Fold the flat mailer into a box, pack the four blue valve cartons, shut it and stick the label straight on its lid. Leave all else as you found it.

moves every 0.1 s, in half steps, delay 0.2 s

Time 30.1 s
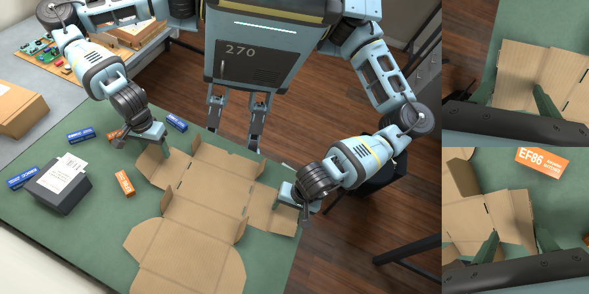C555 R461675365534593488413536532066e398607433 L571689325498600501406498535072e636620364

R479530508495498484500 L525488489516498543500
R483532507495500484500 L522488490517500545500
R492534504495502488500 L514488494517500550500
R502530501498502493500 L509490497516500543500
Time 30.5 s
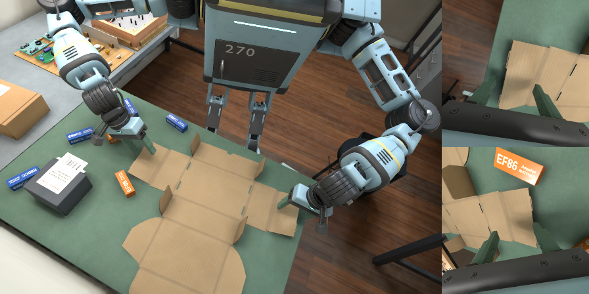C555 R456680367545588484418548529066e397606441 L575687324472595510410470532070e647622370

R505516497499500497500
L501498498503500505500
hold
hold
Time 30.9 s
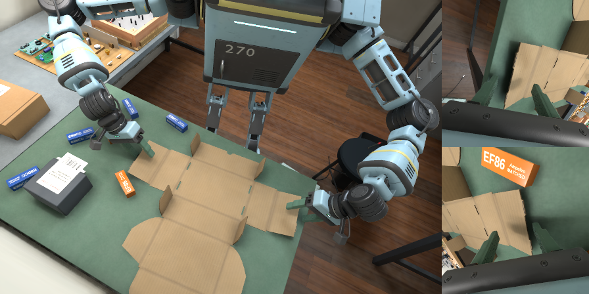C555 R456685367549585482420553529066e397608440 L577685323450585518420447529066e649625373

hold
hold
hold
hold
L499500502
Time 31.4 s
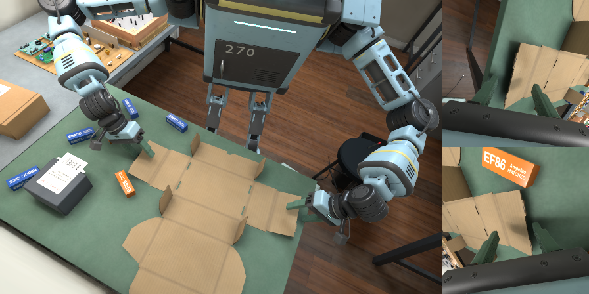C555 R456685367549585482420553529066e397608440 L576685323450585518420447529066e649625373

hold
hold
hold
R503506497 L485506501
R506510494501502498500 L470510501500502500500
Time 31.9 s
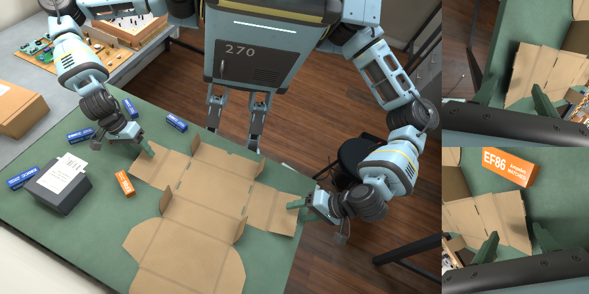C555 R456685367549585482420553529066e397608440 L576685323451585518420447529066e649625373

R513510492 L467508504e483502488
R518502491 L475502505e492496493
R516488495 L486488506
R512476495 L492474504
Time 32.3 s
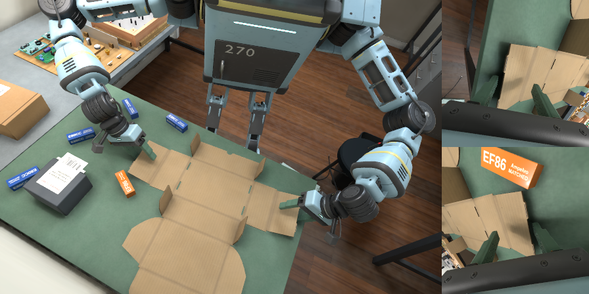C555 R458687365550585482421553530066e397609438 L570687324451585519420447530066e646626371

R512458495 L488458505
R519442494 L479444508
R529436488 L471436512
R538434485e502488480 L463432515
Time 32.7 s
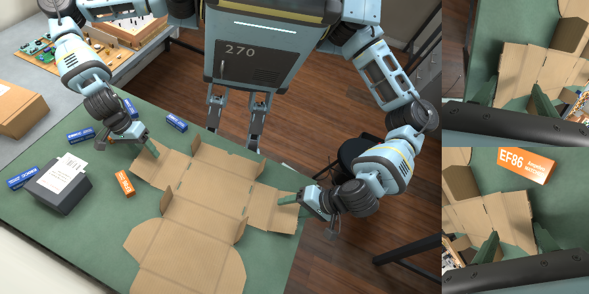C555 R461678364550585482421553530066e397608438 L567678325451585518420447530066e647623371

R550434481501500504500e506488462 L450434517499500497500
R559436475502500507494 L440436523498500493494
R565446475504500508500 L435446525497500491500
R567458474504500508487 L433458525496500492488
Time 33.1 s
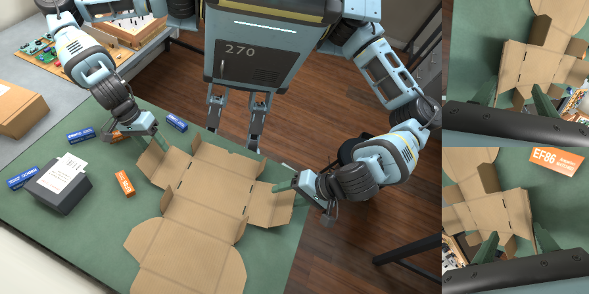C555 R473662360547587483419550530061e398606431 L556662330454587517418451530061e643617367

R572474471 L428474529e454484474
R578486468499500502492 L421486531500500500492e449490475
R584502466 L414500533
R574508472e542510429 L426506528500500500500
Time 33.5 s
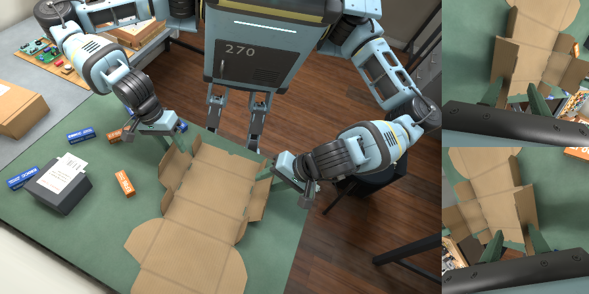C555 R487657355544588484417547531040e405607414 L541657335456589516417453531040e634614361

R517484493502500507500 L484484505498500493500
R451456514508500515500 L549456484492500485500
R429458500519496519500 L573458503480498483500
R438484471532494519500 L565484532470496482500
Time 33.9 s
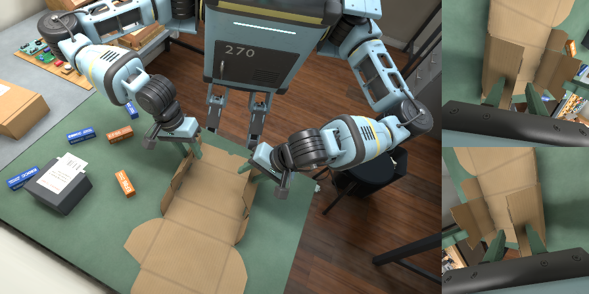C555 R491654352538591486415541532040e408605407 L537654336461591514415459532040e629611359

R455506443538494519500 L548508553464494480500
R468520431541494517500 L534520564460494481500
R474524433539494515500 L527524566461494483500e511490504
R477524442536494514500 L523522558466494487500e498494499
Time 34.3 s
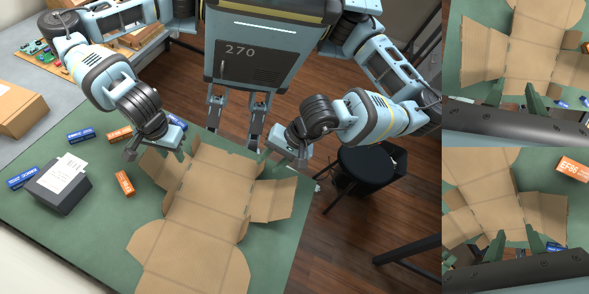C555 R481653342526596512409520536040e417603395 L548654347475596488409481536040e638606361

R479524449533494515500 L521522553468496488500
R484546459525496512500 L517544543476498490500
R489574469515498507500 L513574532485498495500
R493572483508498502500 L506568519492498498500
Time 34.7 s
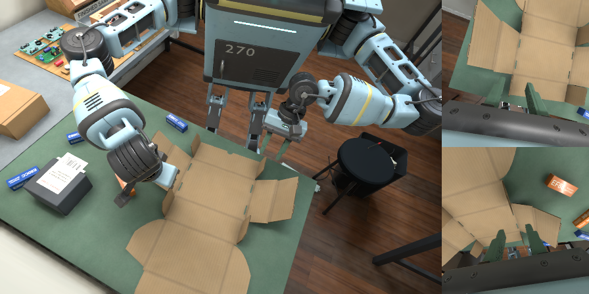C555 R477659331516592535407502535040e435604381 L553660358484592465407498535040e636608361

R496536492 L502532507
hold
hold
R500506500500500500492 L500506500500500500492
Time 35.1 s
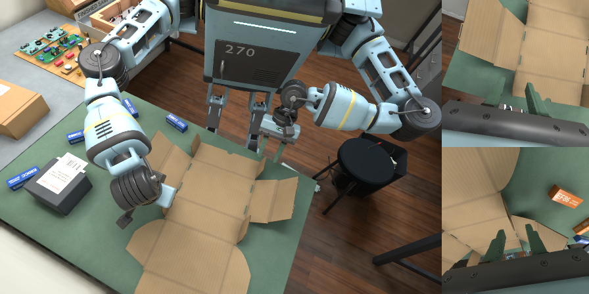C555 R476669329514591539406500535040e440609378 L554669361486591461406500535040e635614362

R501528496509498497500 L501528498491498503500e499516504
R504550495519498494500 L499550497481498506500e499536508
R505548497519498494500 L501546498481498506500e501538511
R505532497514498496500 L501532498486498506500e501528509
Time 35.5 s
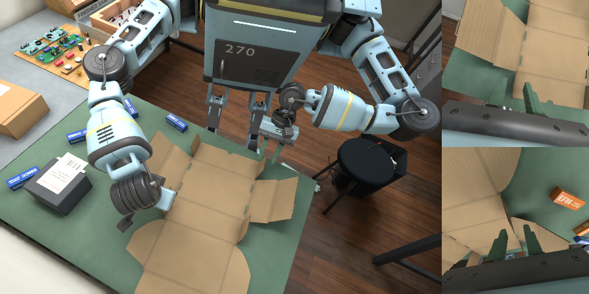C555 R477674328516588545406500534032e446612376 L554675360484588455406500534032e635618363

R503522499509498497500 L500522500490498505500
R503526499509498497500 L500524500491498503500
R501524496509498497468 L501524498491498503468
R508516496 L496518501493500502500
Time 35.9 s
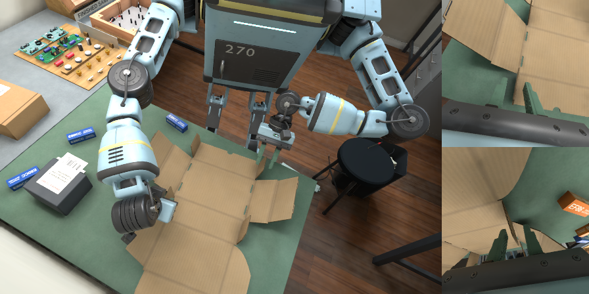C555 R477681328519582554405500532030e459617373 L554681360482582446405500532031e635623365

R513504498 L487508506
R509500499500500500500 L484500505
L495502503
R500500500 L499500496514498496500
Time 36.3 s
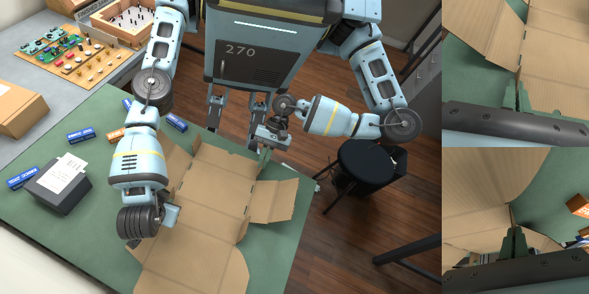C555 R480683327520581555405501532003e470618371 L551683361481581444405500532003e633626365

L498494487533498488500
L494490479546500481500e488452477
L493490477550498481500e480454477
L493494477552498481500e475468481
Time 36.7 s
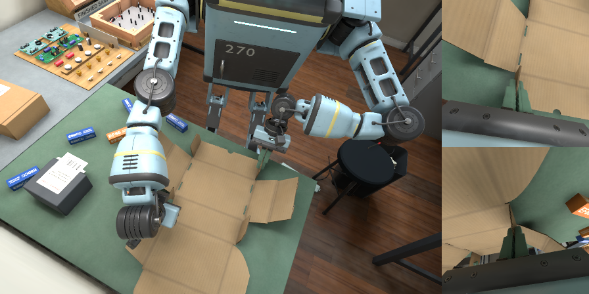C555 R480683327519581555405500533002e470618371 L551682359488592463406501533003e631620362

L493496477552498481500e467480485
L493498477552496481500e458490486
L493500477552496481500
L491504476550498481500
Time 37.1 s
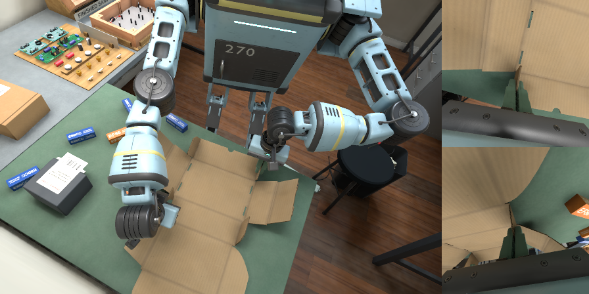C555 R480683327519582554406500533002e470618371 L549680353502600506405500533003e625615359

L491508476549498480500
L493512477548498482500
L494514479543498483500
L494518479538500485500
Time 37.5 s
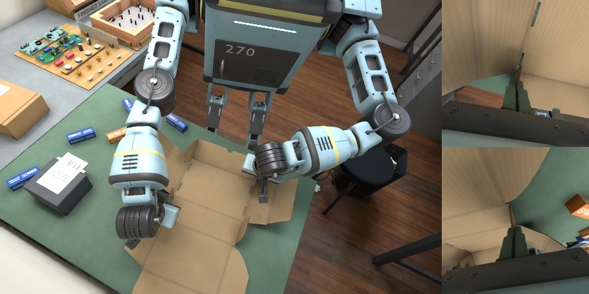C555 R480683327519582555405500533002e470618371 L547680349514589544405499532002e610618357

L492522479529500488500
L492526479518498491500
L492530479506498496500
L495530482498500499529
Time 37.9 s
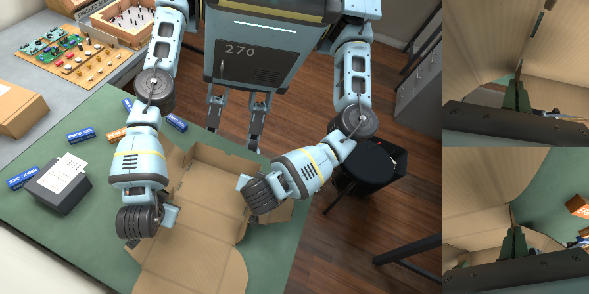C555 R480683327519582555406500533002e470618371 L546682345521576561405500532003e592621358

L504522489
L505496491489500503500
L494462481472498510500
L481438473457498516500e567444474
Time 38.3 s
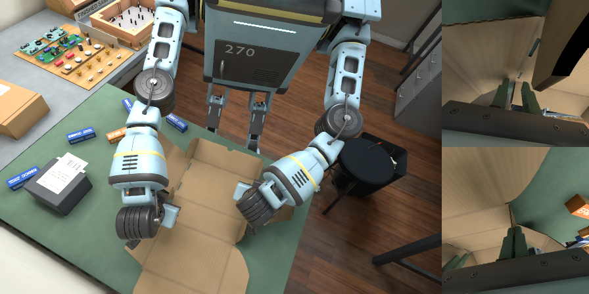C555 R480683327519581555405500532002e470618371 L546685343521578560405500533032e590622359

L475438481455488510500
L470458503460466500500
L470476522464446495538
L474484534466438493500
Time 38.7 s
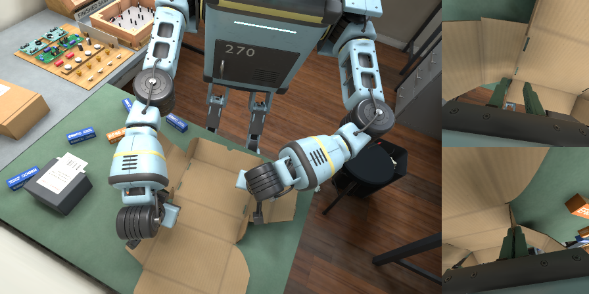C555 R480683327519581555405500532002e469618371 L541674339511593534402504521032e603612355

L485490539473434493500e530486497
Re509502499 L494498544484430497500e534494500
L502502547492428499500
L506504546492428499500
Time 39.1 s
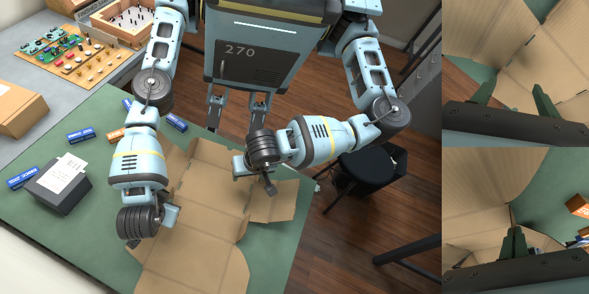C555 R479683327519581555405500532002e470618371 L537672348503598518405508471070e610610355

L509506549492428499500
L509506549491428501500
L509506549491426501500e530508505
L512506548492426499500e523508506
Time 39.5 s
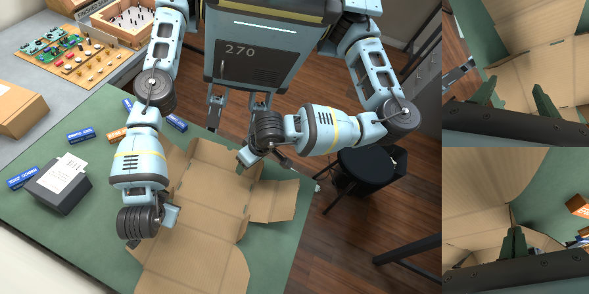C555 R480683327519581555405500532002e470618371 L539673358495599510433504426070e618612356

L510504539494440500500e515508505
L506502521497470501500
L501502504500492500500
hold
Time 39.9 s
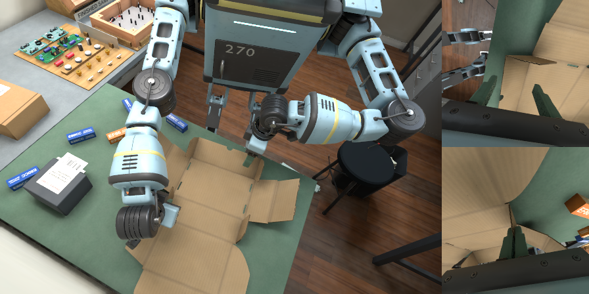C555 R480683327519581555405500532002e470618371 L541673366491600503468500405070e622614357

hold
hold
R498502499495500503500 L500508500
R499500502490500505500 L499514502
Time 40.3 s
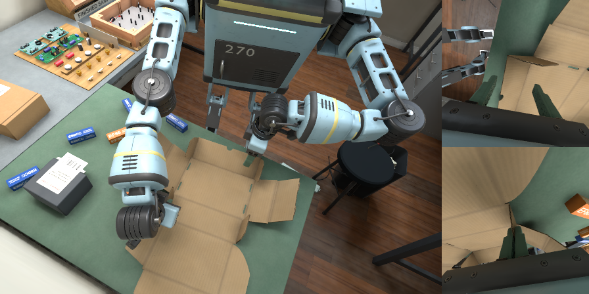C555 R480683327519581555405500532002e470618371 L541673366492600503468500405070e621614357

R498498506488500505500 L497518501
R498498508486500504500 L497518501
R499498508486500504500e440488516 L500518500
R500498506486500504500 L500516500
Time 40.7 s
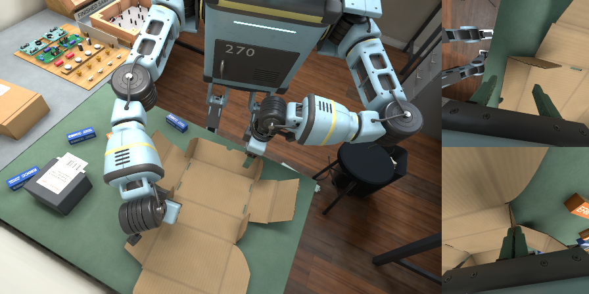C555 R480682328516586549405500532002e454618375 L540677366492600503468500405070e621616358

R500498506486500504500 L498516499
R501496509480500508500 L497526501
R503494511468498513500 L496538501
R503492516462498515500 L496542499
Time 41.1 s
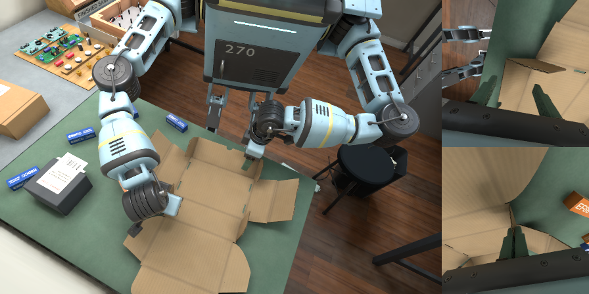C555 R480681329513591539405500532002e443615378 L540681366492600503468500405070e621618358

R506492521455498515500 L492514485
R508494521448498517500 L489482469500500500495
R509496524446498518500 L489474469e492478491
R512500527448498517500 L492488479500500500481e494484494
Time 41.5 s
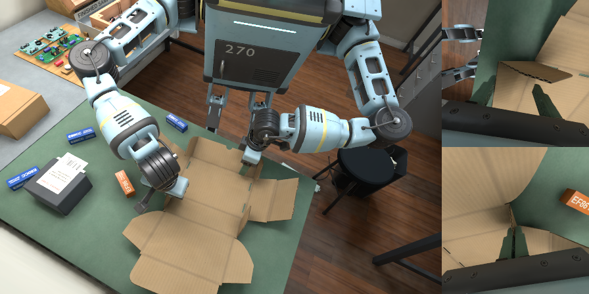C555 R481679333502600506405500533003e428611386 L539684363492600503468500405065e619620358

R512504527450498517500 L493508483
R513506525457496517500 L494524481499498502471
R509506518474496510500 L496528486
R506506508491498503500 L499520491498500499466
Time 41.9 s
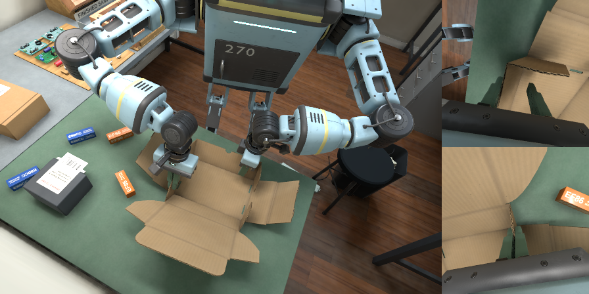C555 R482678338489594468406500533002e422611392 L537685359492600504468501405034e618619358

R505510510485498508500 L499512496
R507512517465498516500 L497508495
R506516521456498519500 L503508499
R508520521458498518500
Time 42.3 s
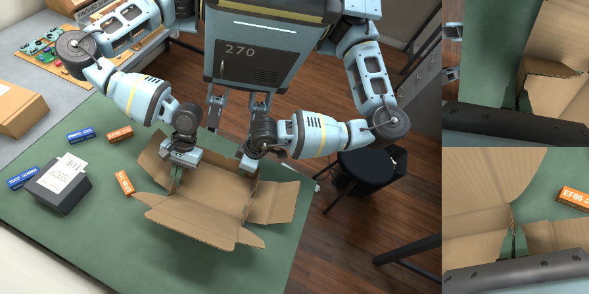C555 R484679341484585451405501532002e422614393 L537687358491600502467499406003e617620358

R509520518468500513500e530502474
R508518513479500508500e546450443
R508518509485498508500e571412422
R502516507487498508500e585414427
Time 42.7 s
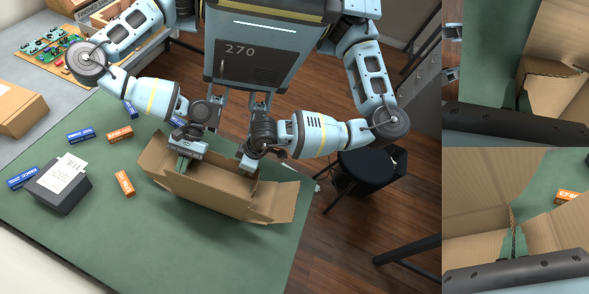C555 R485681345476566429405501533002e428613387 L537687358491600502467499406003e617620358

R497512501487498506500e579436446
R498510499490500505500e562464463
R496512499492500506500e550482474
R498512499492500506500e540498481 L502508501503496499510
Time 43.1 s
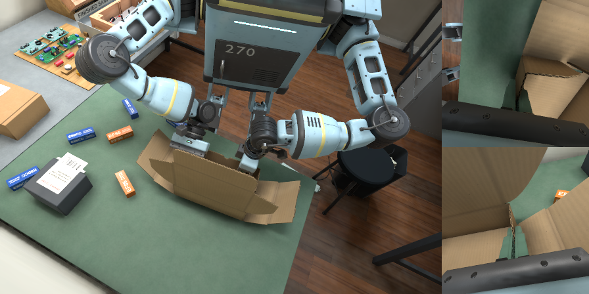C555 R486682346475558423405501532002e443599376 L537687358491600502467499406003e617620358

Re525510489 L502508501503496499509
hold
R496512499
L500470500
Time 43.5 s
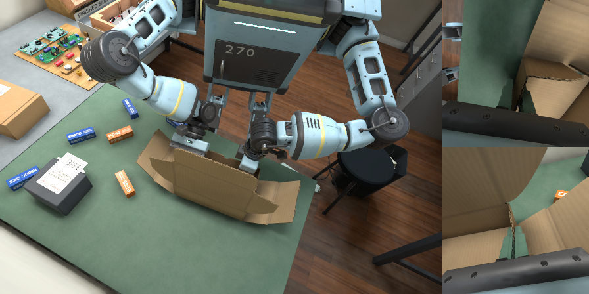C555 R486682346474558422405501532002e446597374 L537688358492600502468500405012e617621358

L499418497
L506396487496510501504e513438487
L522414471491528501500
L536444453485546501500
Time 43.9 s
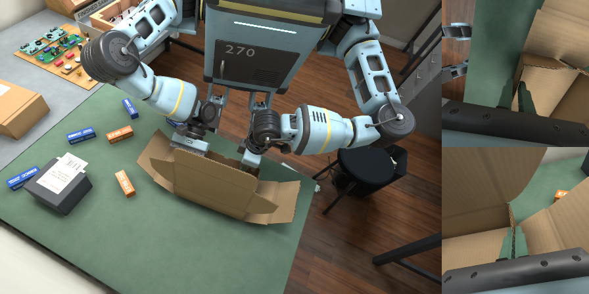C555 R486682346474558422405501532002e446597374 L537674357491600501466498406016e618613357

L547470440480562502500
L554486431476570503500
L554490431475572505500e567480520
L552490431475574505500e566480523
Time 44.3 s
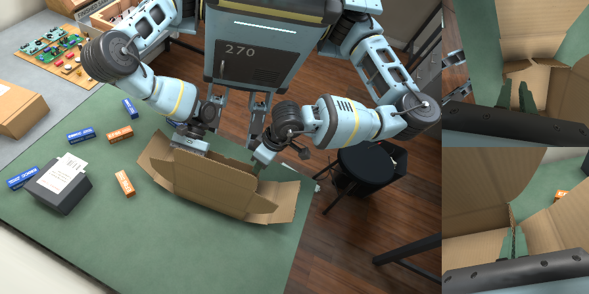C555 R486682346474558422405501532002e446597374 L547666345488599492430486430016e630606358

L550488430473572504500e563484525
L551490433473572504500e560490528
L553490433476572503500
L551486433475570505500
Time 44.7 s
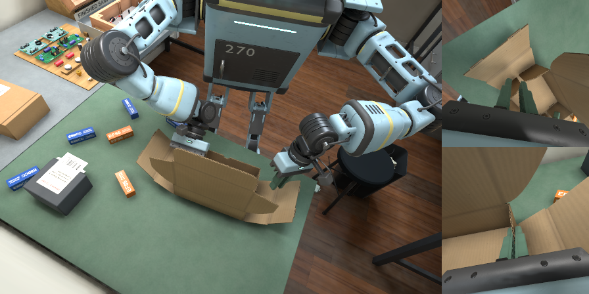C555 R486682346474558422405501532002e446597374 L559664331478596482406474480016e644603364

L548490436475570505500
L538490449479558501500
L519494473489530501500
hold
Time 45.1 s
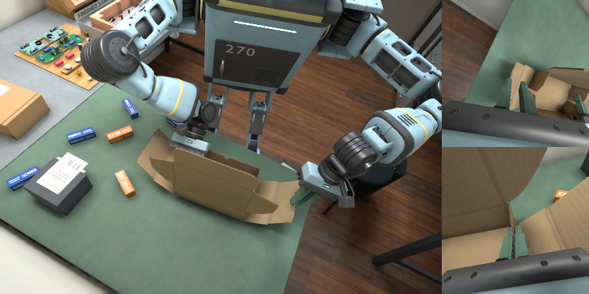C555 R486682346474558422405501532002e446597374 L569661318465592480409473531016e652603369

hold
L498502499498500499500
hold
L508508496499502508500
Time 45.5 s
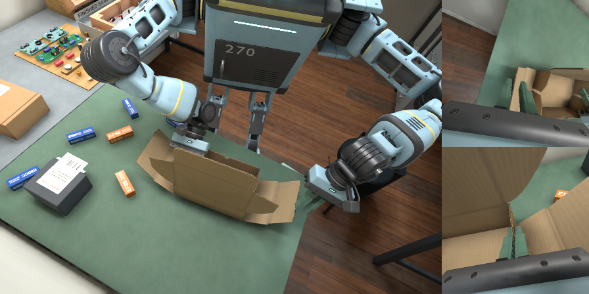C555 R486682346474558422405501532002e446597374 L570661317464591479410473535016e653603370

L529526482495506530500
L535548476492508544500e552544548
L505570491495504534500e520546528
L470566507500502519500
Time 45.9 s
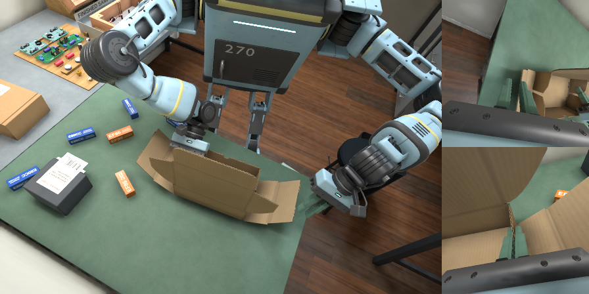C555 R486682346474558422405501532002e446597374 L574666314448583478418458539016e659609376

R496512499492500504500 L453526516
L450486517
L443460521
L438458522499500497518
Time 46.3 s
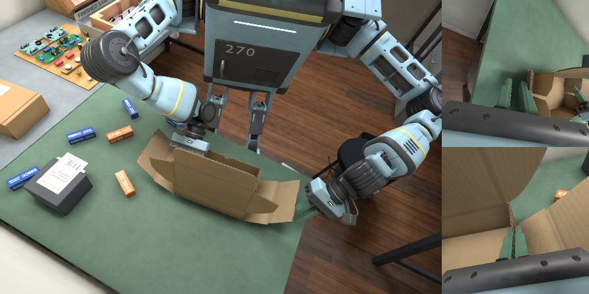C555 R486682346474558422405501532002e447597374 L566672316441578479422452540016e657613375

L441468521495498488500
L444478518494496481540e457474463
L443490519494494479500
L443502519494496481530
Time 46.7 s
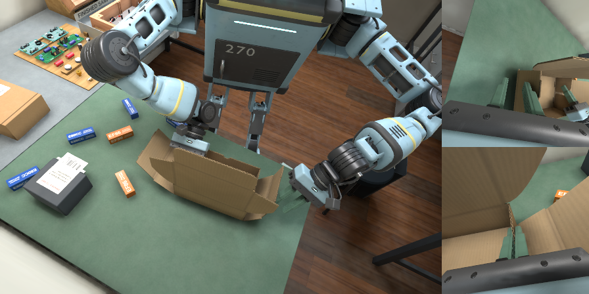C555 R486682346475558422405501532002e446597374 L554665321447581476418459540044e650609369

L446518518
L460526514
L479518508
hold
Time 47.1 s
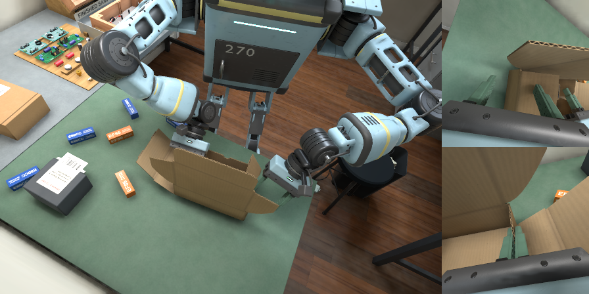C555 R486682346475558422405501532002e446597374 L543667324455585472414467539074e640610363

hold
L480502510500500500491
L461504517
L457518517500500500503
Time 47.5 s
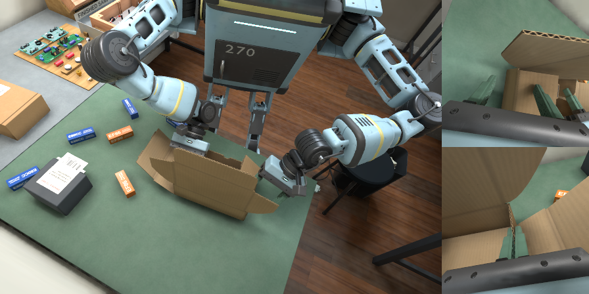C555 R486682346475558422405501532002e446597374 L541668325455585472414467539069e639611362

L468532513e471514491
L481542506
L489544503500500500484
L497542501
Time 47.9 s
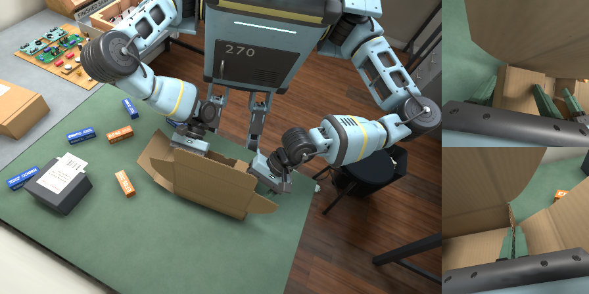C555 R486682346474558422405501532002e446597374 L534674328455585472414467539072e633614360

L504540499501500498475
L509536499
L504536501502502501490
L509528497502502501487
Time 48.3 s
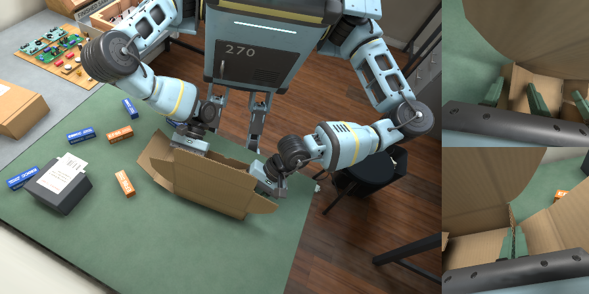C555 R486682346474557422405501532002e446597374 L535681328455585472414467539045e632618361

L507522498501500498490
L504514499495496482490
L502504501490492467493
L502500501486490460500e438476476
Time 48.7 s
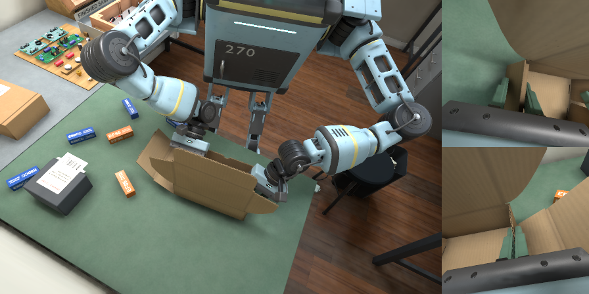C555 R486682347474557422405501532002e446597374 L537684327460587470412473538026e631619361

L504496499486490460490
L508496496492494474490
L509496497497498491490
L510496495499500497490
